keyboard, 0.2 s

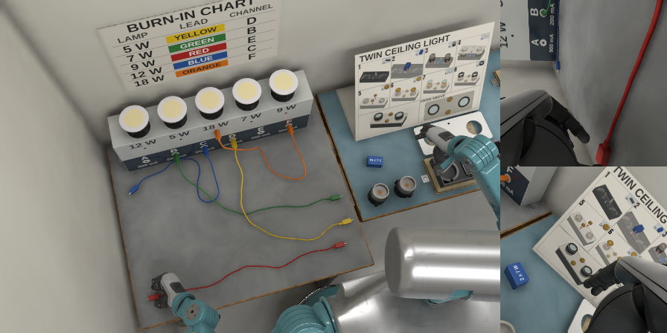R 488 1292 531, 2 100 -7, -27 8 96, 96, tips 15 -12 123, 21 106 124, 4 106 125. L -273 1418 160, -65 74 -18, 26 0 -97, 19, tips 16 -23 124, 15 -70 125, 6 -44 74. Base. Camera 1445, -1 93 36, 100 1 0

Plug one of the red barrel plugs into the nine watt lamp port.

L> f11 s1
